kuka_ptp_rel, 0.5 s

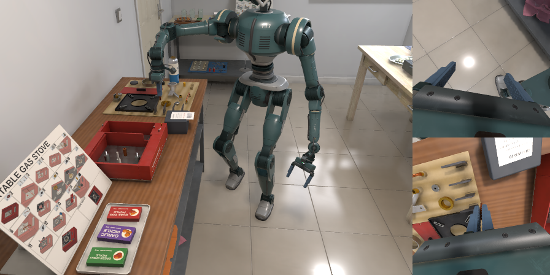R joints 85 53 -92 84 87 -84 94, 519 -329 949, 0 -1 -100, 89 45 0, 5. L joints -12 19 -2 36 -64 24 -121, 224 370 468, 51 -17 -84, -35 -94 -2, 110. Torso joints 431. Base. Camera 1647 690 1618, -71 -46 -53, -54 84 -1

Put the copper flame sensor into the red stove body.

R: PTP_REL {A1 0.05, A2 0.24, A3 0.02, A4 0.35, A5 -0.02, A6 0.01, A7 0.11}
R: GRIP(0.5)
L: PTP_REL {A1 -0.20, A2 0.01, A3 0.03, A4 0.30, A5 0.01, A6 -0.06, A7 0.03}
SET_base({forward 139.0, left 54.9, turn_left 0.00})
